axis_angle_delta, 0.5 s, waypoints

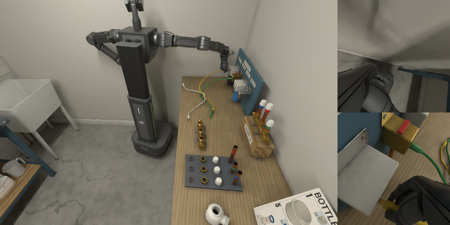R 382 -701 1004, 59 -9 -81, -80 -19 -56, 11, tips 12 29 103, 19 54 105, 3 53 105, -8 36 47, -18 35 42. L 164 166 967, -7 -96 -28, -46 -22 86, 81, tips 13 10 103, 18 -89 104, 3 -90 105, -11 -90 102, -24 -88 86. Base. Camera -1110 -741 1723, 68 31 -66, 37 -93 -5

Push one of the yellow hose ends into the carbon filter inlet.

right position: 0.2 -0.8 0.1; rotation: -0.24 -0.02 -0.97 0.8; gripper: 0.0; thumb: 0.6 3.0 -1.6; index: -0.2 -1.8 -0.7; middle: 0.1 -1.7 -0.9; ring: 0.0 -0.1 0.1; little: 0.0 0.0 0.0
left position: 0.0 0.1 0.0
base: 0.0 0.0 0.0
